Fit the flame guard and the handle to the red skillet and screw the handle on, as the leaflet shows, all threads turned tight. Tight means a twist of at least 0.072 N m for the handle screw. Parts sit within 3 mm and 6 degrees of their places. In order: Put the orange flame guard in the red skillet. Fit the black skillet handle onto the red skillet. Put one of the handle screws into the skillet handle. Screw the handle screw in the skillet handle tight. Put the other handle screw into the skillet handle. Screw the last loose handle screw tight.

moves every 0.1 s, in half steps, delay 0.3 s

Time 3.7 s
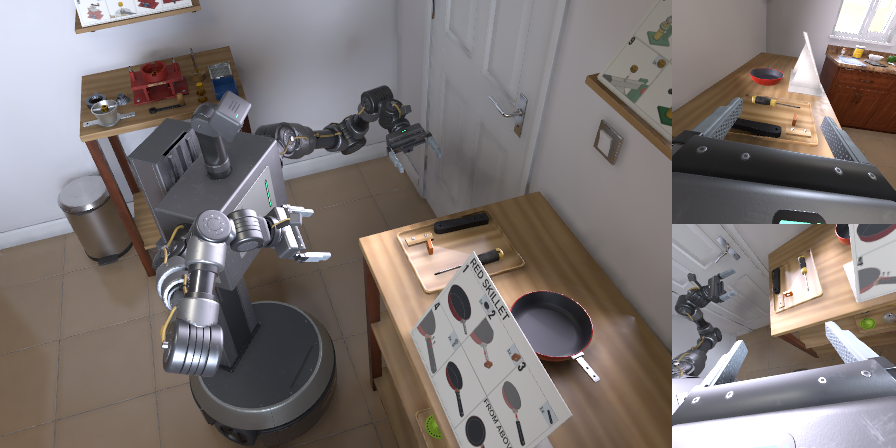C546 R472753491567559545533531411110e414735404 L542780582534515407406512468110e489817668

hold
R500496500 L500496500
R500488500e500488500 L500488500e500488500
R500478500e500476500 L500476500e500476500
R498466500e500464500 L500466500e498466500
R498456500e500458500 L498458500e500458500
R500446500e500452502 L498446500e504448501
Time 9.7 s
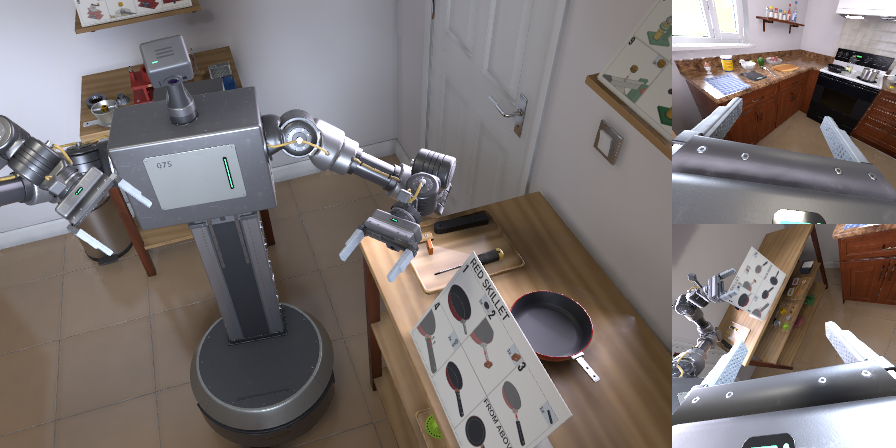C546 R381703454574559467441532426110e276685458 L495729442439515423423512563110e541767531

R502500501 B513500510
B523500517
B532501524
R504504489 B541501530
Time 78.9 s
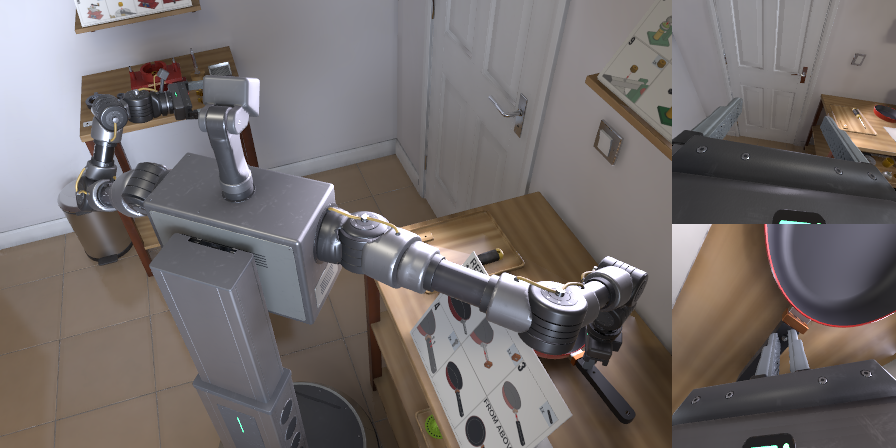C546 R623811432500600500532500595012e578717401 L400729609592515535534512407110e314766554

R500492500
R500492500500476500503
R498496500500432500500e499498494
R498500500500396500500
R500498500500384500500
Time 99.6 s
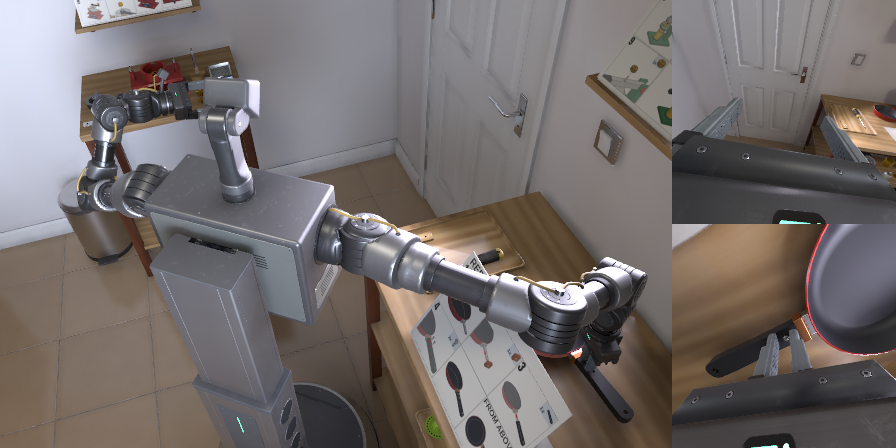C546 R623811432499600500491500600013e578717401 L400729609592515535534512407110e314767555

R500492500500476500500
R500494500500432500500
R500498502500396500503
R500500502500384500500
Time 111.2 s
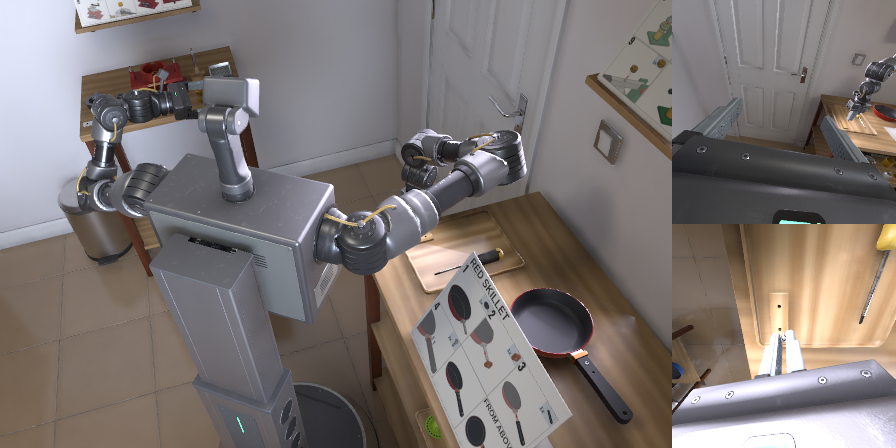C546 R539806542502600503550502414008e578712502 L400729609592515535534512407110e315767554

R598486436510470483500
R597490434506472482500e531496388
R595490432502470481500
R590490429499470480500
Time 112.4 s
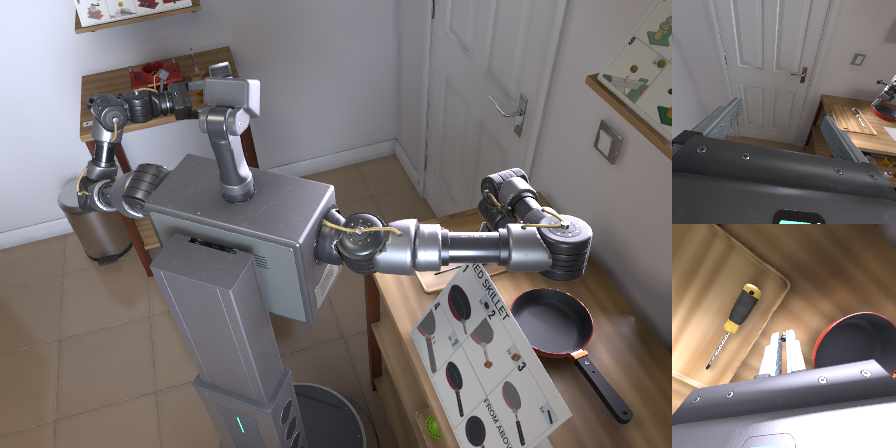C546 R594799499526596513590481461008e591717434 L400729609592515535533512407110e314767555

R556500396482470500500
R551500395482470504500e469514431
R547502394483470506500e468500436
R542502391484470510500e470488443
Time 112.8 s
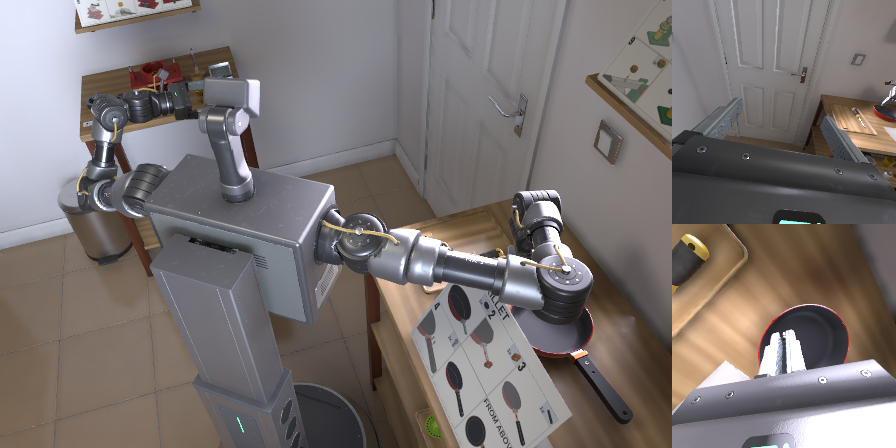C546 R607798479526596507596476483008e585723415 L400729609592515535533512407110e314767555

R540502390487470513500e472478449
R535504389489470515500e474468459 Le500500498
R532506392492472516500e478460468
R530510394494472518500e485456481
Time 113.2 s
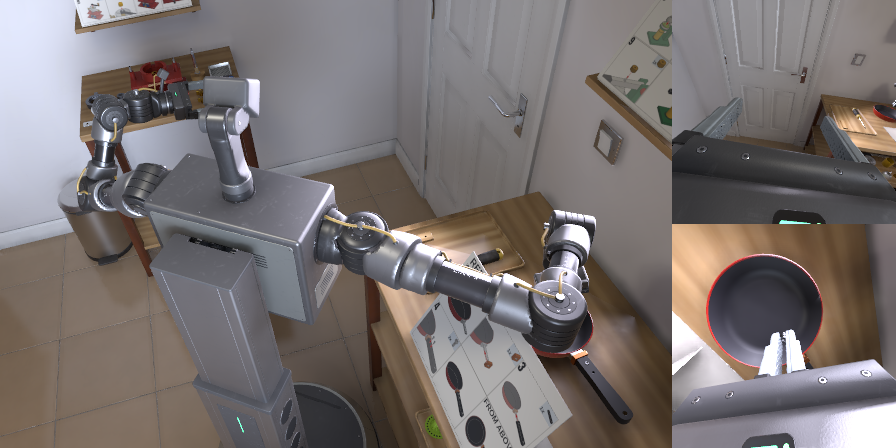C546 R616799457517598502598483506008e579722403 L400729609592515535534512407110e315767554

R528512403498474517500e492454494
R522518419499478513500e499464502
R516522439500482510500e504478509
R510526463
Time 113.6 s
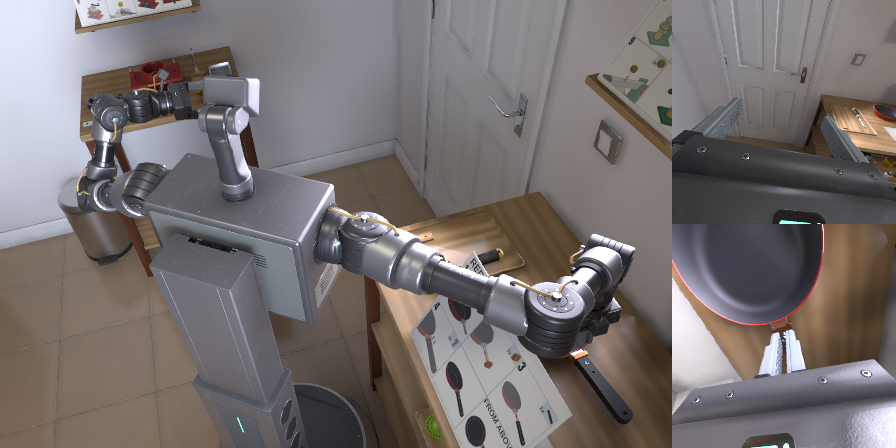C546 R623801435505600500596495526008e576713399 L400729609592515535534512407110e314767554

R504526483500496502500
R501516496
hold
hold
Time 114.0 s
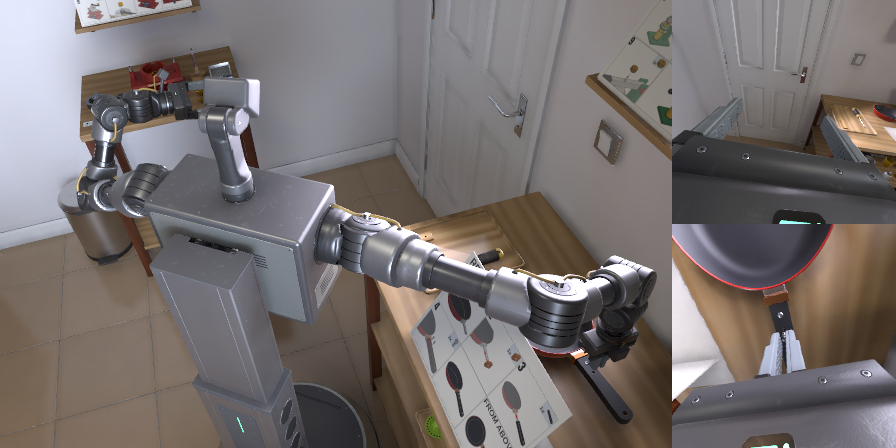C546 R626806426500600500594500534008e577711400 L400729609592515535534512407110e314767554

hold
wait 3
R499504502
R499506502
R500508502
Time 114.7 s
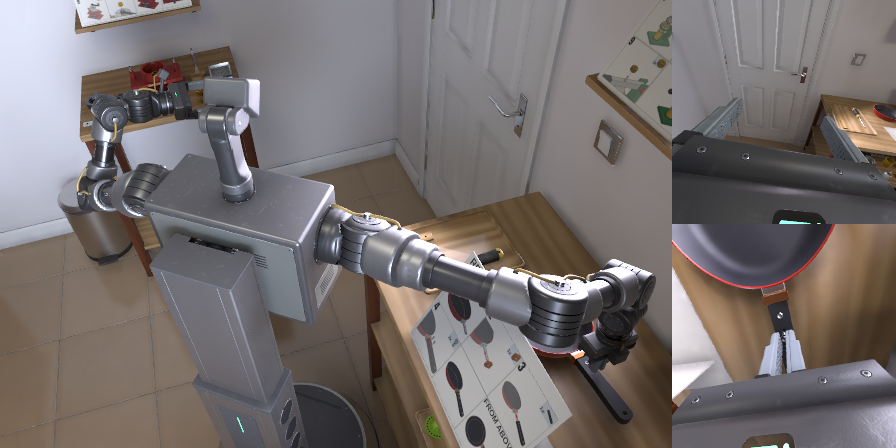C546 R626806426500600500594500534008e577711400 L400729609592515535534512407110e314767554

R500508502
R500510502
R500510500
R500506500
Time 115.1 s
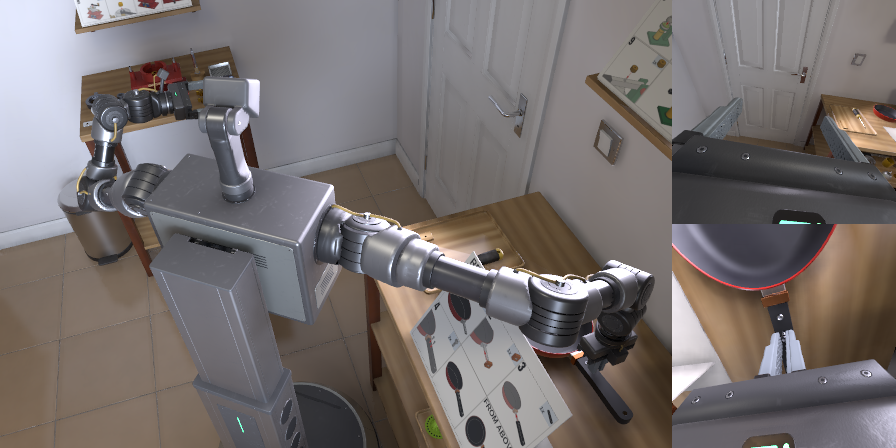C546 R626808427500600500594500534008e577711401 L400729609592515535534512407110e314767554

hold
hold
hold
hold
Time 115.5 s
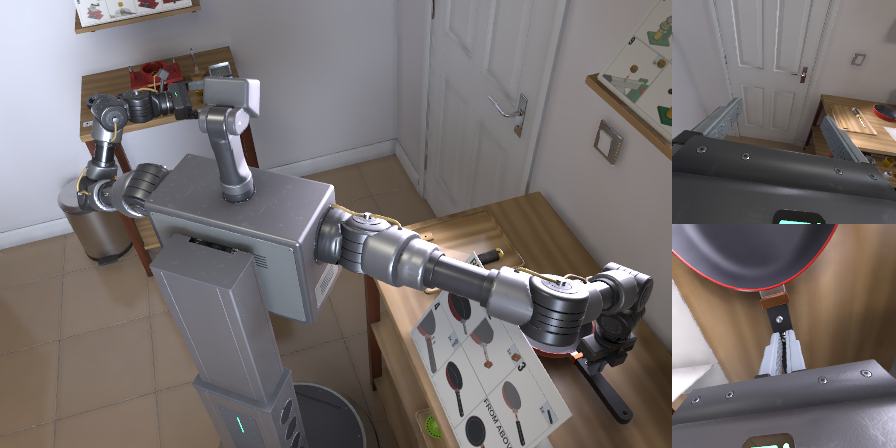C546 R626809427500600500594500534008e577712401 L400729609592515535534512407110e314767554

R500502500
R500506500
R500506500
R500506500498506500500
R500504500498546500500
R500502500500588500500
R500500500500614500500e496512491
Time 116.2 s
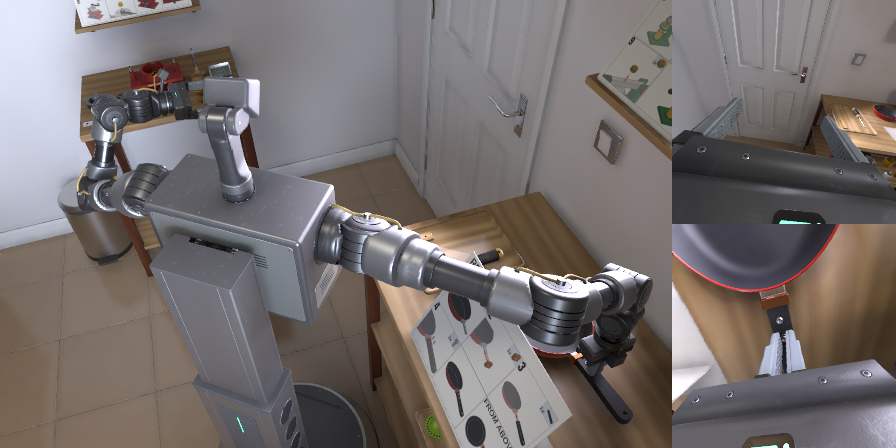C546 R626810427500600500594500534008e578712402 L400729609592515535534512407110e314767554

R500500500500616500500
R500500500500618500500
R500500500500618500500
R500500500500618498500e496518493
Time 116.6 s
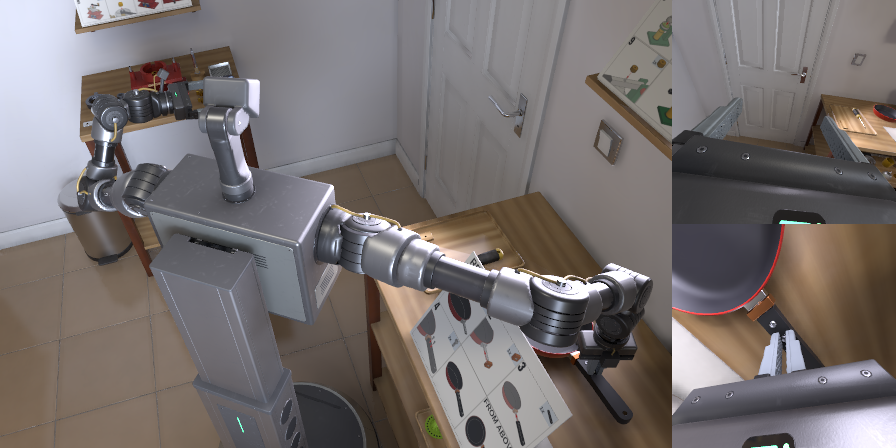C546 R626811427500600499596500473008e578714401 L400729609592515535534512407110e314767555

R500500500500618498500
R500498500500618500500
R500498500500616500500
R500498500500618500500
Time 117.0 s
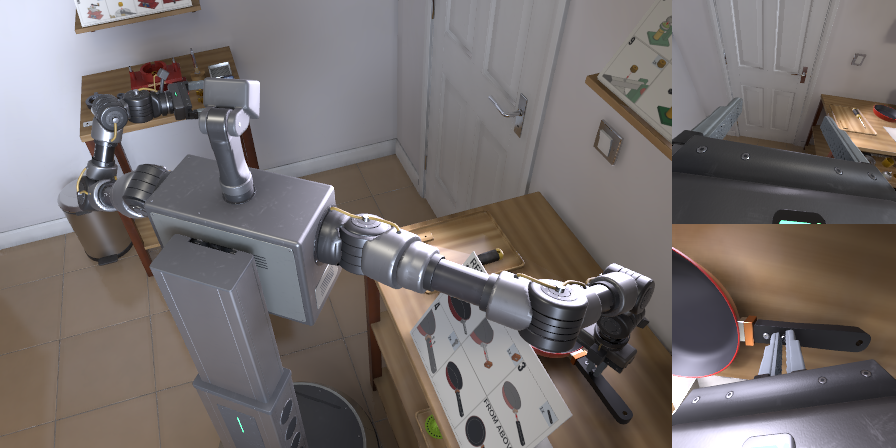C546 R626811427500600500544500410008e577717400 L400729609592515535534512407110e314767555

R500498500500618500500
R500498500500618500500e501498498
R498498500500618500500
R498498500500618500500
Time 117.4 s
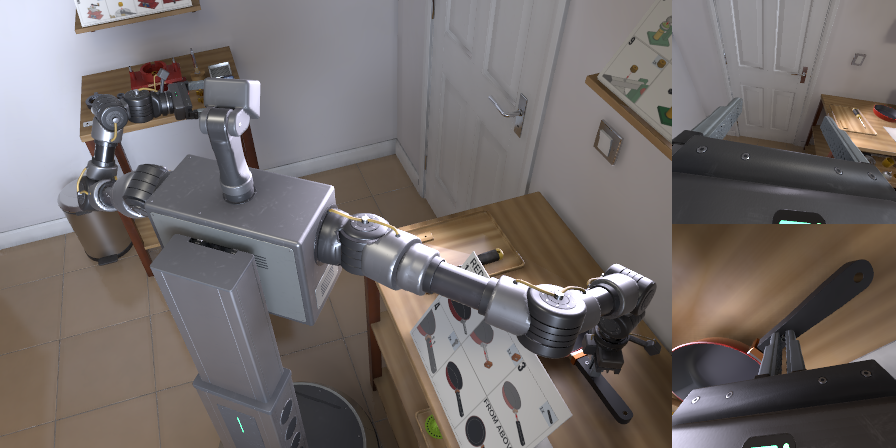C546 R626811427500600500464500407008e577718400 L400729609592515535534512407110e314767555

R498498500500618500500e500496502 Le500502500
R500498500500618500500
R500498500498618500500
R500498500500618500500e499498502
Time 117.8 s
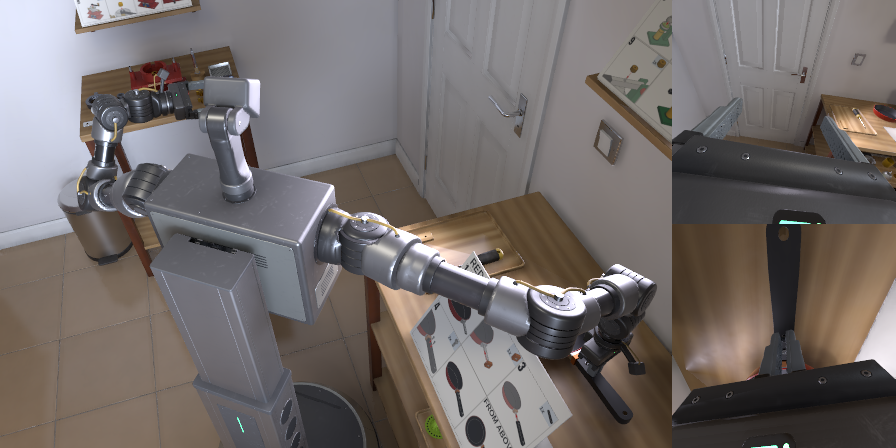C546 R626811427500600500407500464008e577718400 L400729609592515535534512407110e314767554

R500498500500618500500
R498498500500618500500
R498498500500618500500
R500498500500618500500
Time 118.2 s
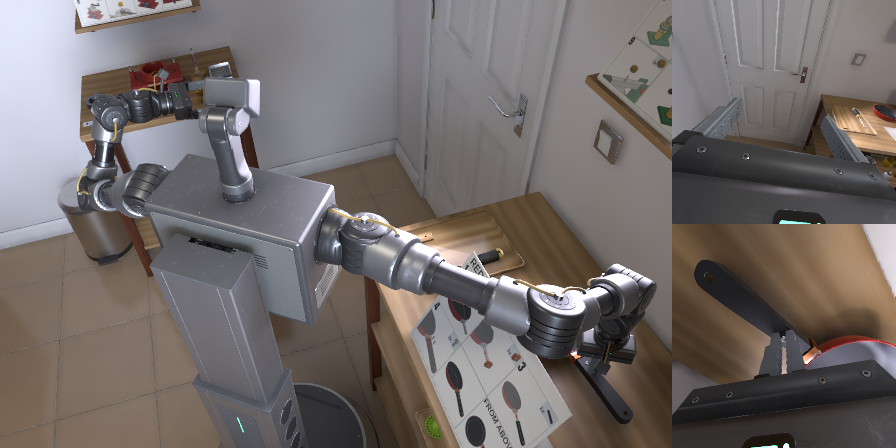C546 R626811427500600500411500545008e577718400 L400729609592515535534512407110e314767555

R500498500500618500500e500492502
R500498500500618500500
R498498500500610500510
R498498500500572500505
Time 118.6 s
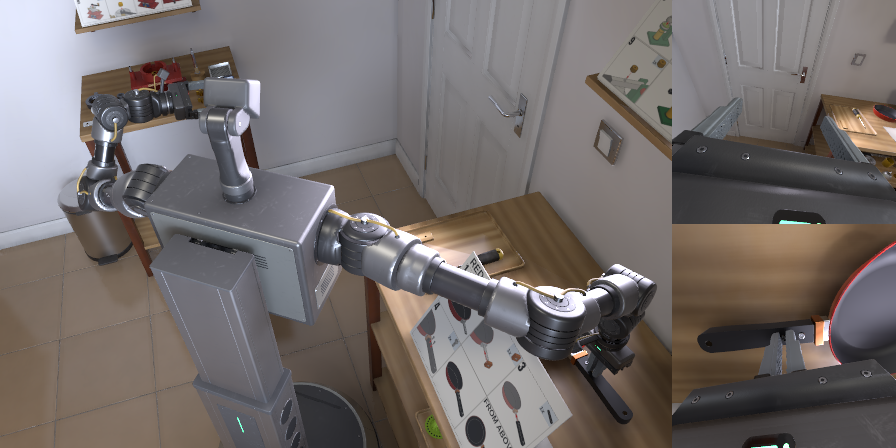C546 R626811427500600500474500597008e577718400 L400729609592515535534512407110e314767555

hold
hold
R500500500500492500500
R500500500500454500500
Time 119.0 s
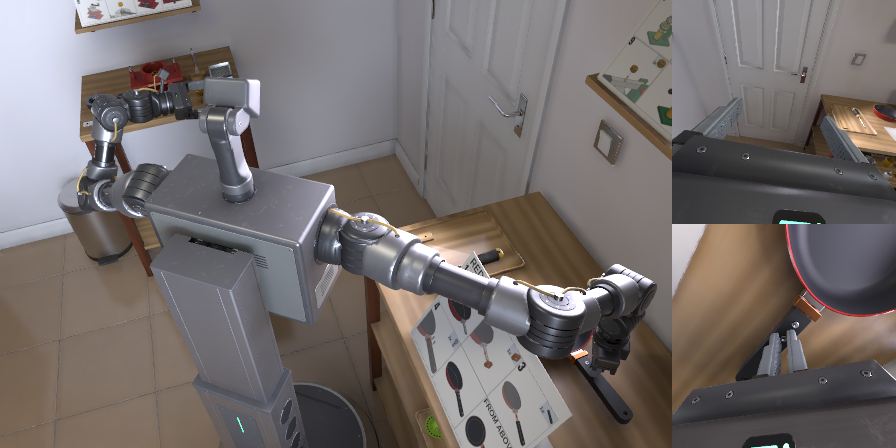C546 R626811427499600500536500593016e577718400 L400729609592515535534512407110e314767554

R500500500500412500500
R500500500500388500500
R500500500500382500500e502492500
R500498500500382500500
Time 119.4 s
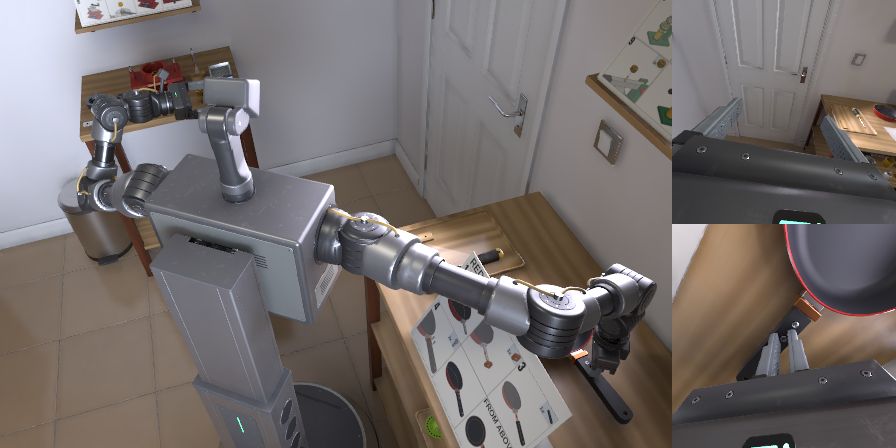C546 R626811427499600500517500599013e577717400 L400729609592515535534512407110e314767554

R500498500500382500500
R500500498500382500500
R500500500500384500500
R500500500500384500500
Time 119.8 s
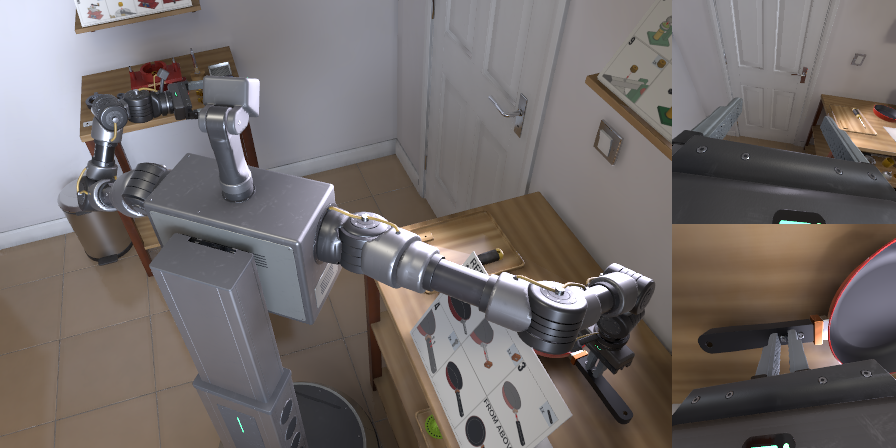C546 R626811427500600500438500579013e577715401 L400729609592515535534512407110e315767554

R500500500500382500500e500492502
R500498500500382500500
R500498500500382500500
R500498500500384500500
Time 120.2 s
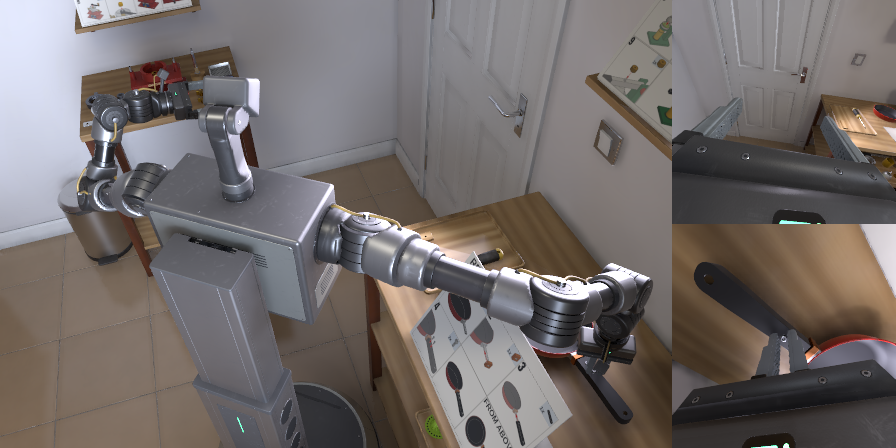C546 R626811427500600499400500507013e578712402 L400729609592515535534512407110e315767554

R500500500500384500500
R500500500500382500500e500492502
R500500500500382500500
R500500500500382500500
